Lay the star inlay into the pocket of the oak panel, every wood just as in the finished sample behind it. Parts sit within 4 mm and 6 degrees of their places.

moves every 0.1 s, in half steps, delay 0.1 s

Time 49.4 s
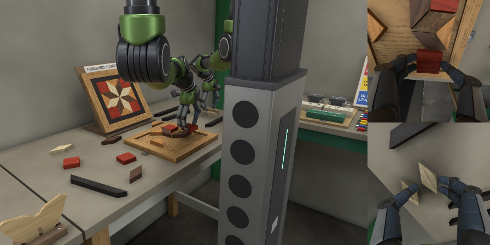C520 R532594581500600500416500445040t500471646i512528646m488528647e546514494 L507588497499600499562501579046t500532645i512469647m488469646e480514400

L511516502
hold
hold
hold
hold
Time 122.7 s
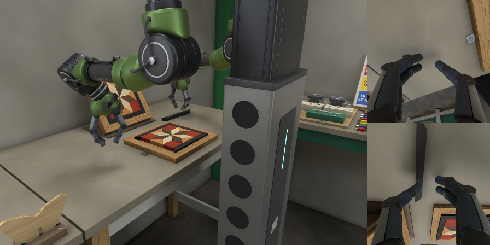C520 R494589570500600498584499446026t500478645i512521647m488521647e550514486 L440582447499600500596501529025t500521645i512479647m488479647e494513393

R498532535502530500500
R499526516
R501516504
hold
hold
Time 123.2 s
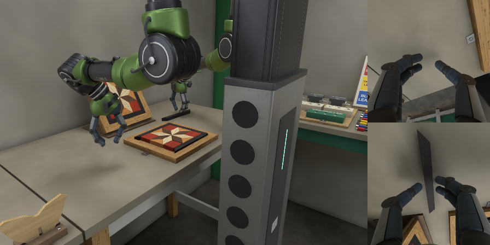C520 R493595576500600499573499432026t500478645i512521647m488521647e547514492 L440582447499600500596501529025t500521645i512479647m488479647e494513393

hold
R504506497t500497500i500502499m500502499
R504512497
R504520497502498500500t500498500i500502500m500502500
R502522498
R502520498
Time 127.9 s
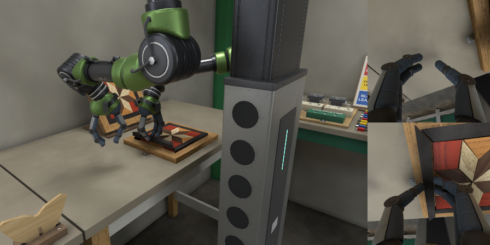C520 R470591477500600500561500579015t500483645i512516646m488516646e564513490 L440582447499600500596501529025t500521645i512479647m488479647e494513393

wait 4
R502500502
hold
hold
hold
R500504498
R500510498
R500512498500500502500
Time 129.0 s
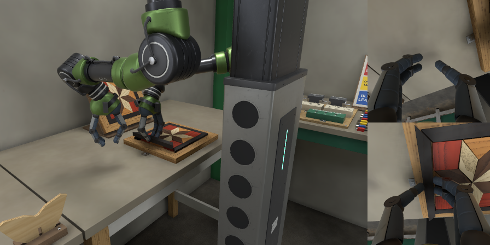C520 R470592477500600500562500579015t500483645i512516646m488516646e564513490 L440582447499600500596501529025t500521645i512479647m488479647e494513393

hold
R502504502
R503502504
R505502505
R507500507
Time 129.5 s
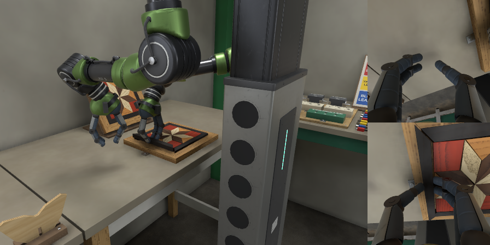C520 R470593477499600500561500579015t500483645i512516646m488516646e564513490 L440582447499600500596501529025t500521645i512479647m488479647e494513393

R510500509
R510500509
hold
hold
hold
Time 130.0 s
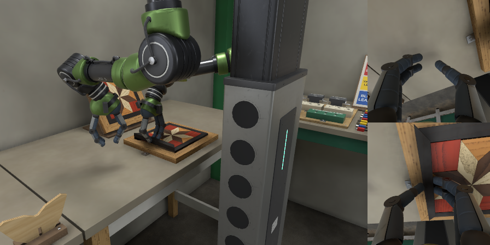C520 R471594479499600500562501579015t500483645i512516646m488516646e565513490 L440582447499600500596501529025t500521645i512479647m488479647e494513393

hold
R497498492500500498500
R494498487
R492498487
hold
R500498498
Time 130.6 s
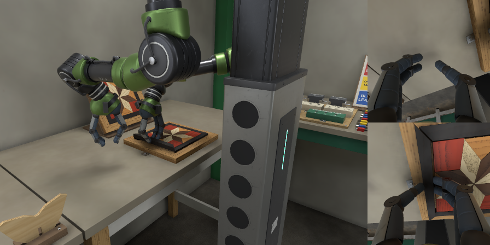C520 R470594477500600500561500579015t500483645i512516646m488516646e564513490 L440582447499600500596501529025t500521645i512479647m488479647e494513393

R502498502
R507500505
R508500509
R510500509
R508500509
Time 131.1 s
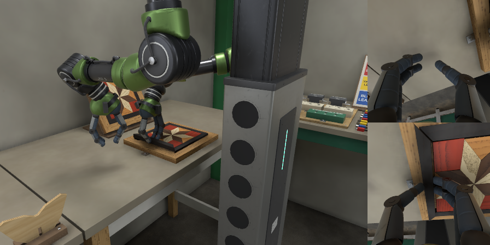C520 R470594478500600500562500579015t500483645i512516646m488516646e564513490 L440582447499600500596501529025t500521645i512479647m488479647e494513393

R507500505
hold
hold
Rt500506498i500495498m500495498
Rt500502500i500498500m500498500
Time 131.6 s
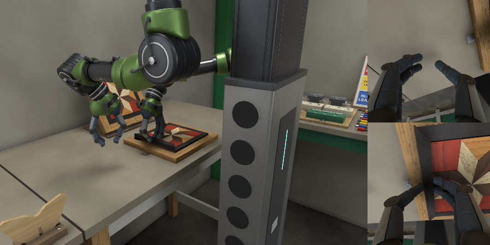C520 R471594479500600500562500579015t500483645i512515646m488516646e565513490 L440582446500600500596501529025t500521645i512479647m488479647e494513393

Rt500499500i500501500m500501500
R502498502t500498500i500502500m500502500
R502486502t500497500i500503500m500504500
R505472507i500503500m500503500
R515464528t500499500i500503500m500503500
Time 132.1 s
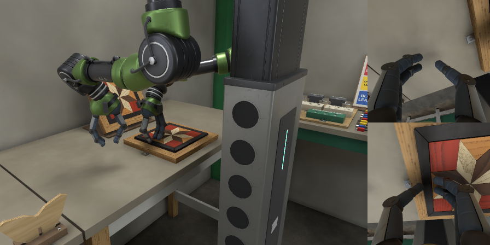C520 R471593479500600500562500579021t500480645i512518646m488518646e565513490 L440582447499600500596501529025t500521645i512479647m488479647e494513393

R527466554t500499500
R538472585
R548480604t500499500i500501500
R554486617
R557490622
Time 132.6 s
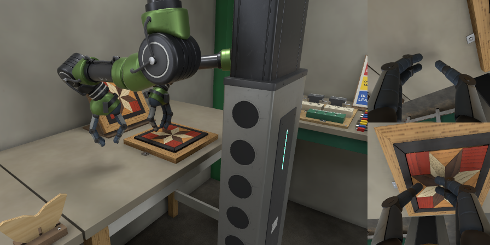C520 R478587494500600499562501579024t500479645i512520647m488520646e569512485 L440582447499600500596501529025t500521645i512479647m488479647e494513393

R557490622
R557492624
R557492624
R557492624
R557490624
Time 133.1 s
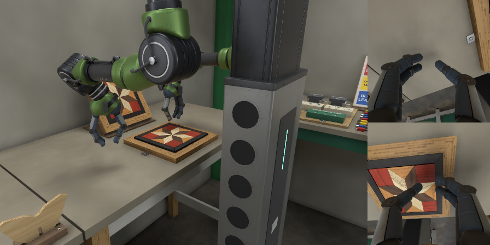C520 R489585519499600499562501579025t500479645i512521647m488520646e564512476 L440582446499600500596501529025t500521645i512479647m488479647e494513393

R557490624
R557490626
R557492624
R556492620
R551492613
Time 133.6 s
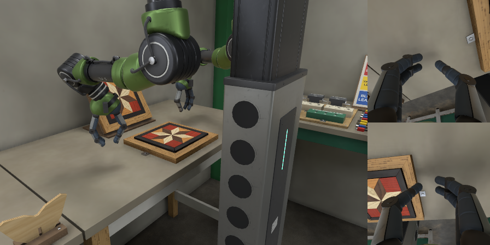C520 R501583545499600499562501579025t500479645i512521647m488520646e552514482 L440582447499600500596501529025t500521645i512479647m488479647e494513393

R545492598
R538492581
R528494556
R518496536
R509498517
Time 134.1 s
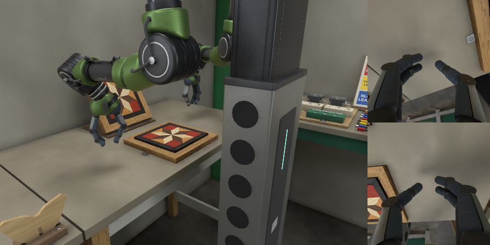C520 R509582563500600499562501579025t500479645i512521647m488520646e546514495 L440582447499600500596501529025t500521645i512479647m488479647e494513393

hold
hold
hold
hold
hold
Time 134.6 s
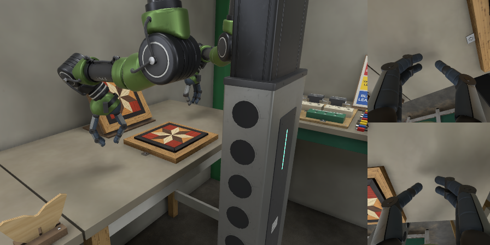C520 R510582564500600500562500579025t500479645i512521647m488520646e546514497 L440582447499600500596501529025t500521645i512479647m488479647e494513393

hold
hold
hold
hold
hold
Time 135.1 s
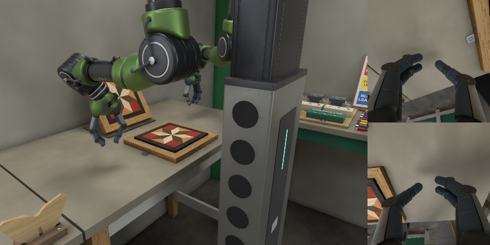C520 R509582564500600500562500579025t500479645i512521647m488520646e546514497 L440582447499600500596501529025t500521645i512479647m488479647e494513393

done
